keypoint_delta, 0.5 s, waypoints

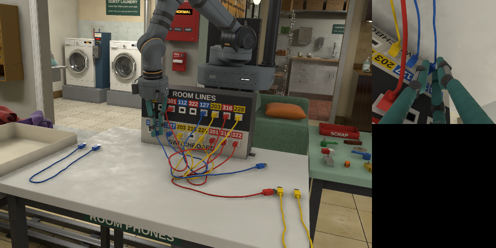R -90 330 1107, 6 98 18, -48 18 -86, 18. Base. Camera 396, 1 26 97, 100 -5 0

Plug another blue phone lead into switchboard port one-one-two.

R506500512496501493504499507 B500500500
